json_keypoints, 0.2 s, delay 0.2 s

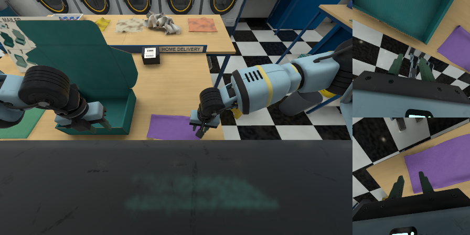R 361 -112 51, 0 1 -100, 15 99 1, 40. L 312 278 164, 0 0 -100, 22 -98 0, 44. Base. Head 0 60. Camera 131 0 560, 50 0 -87, 0 -100 0
{"right": {"points": [361.0, -112.3, 170.6, 356.3, -141.2, 50.4, 365.5, -81.9, 50.8]}, "left": {"points": [312.6, 277.7, 283.7, 319.3, 247.1, 163.5, 305.5, 309.2, 163.8]}, "base": [0.0, 0.0, 0.000], "head": [-0.001, 1.049]}

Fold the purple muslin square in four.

{"right": {"points": [372.8, -113.5, 164.0, 371.4, -142.6, 43.8, 375.1, -82.7, 44.2]}, "left": {"points": [320.5, 314.1, 288.5, 322.5, 284.2, 168.4, 318.1, 344.6, 168.6]}, "base": [0.0, 0.1, 0.000]}
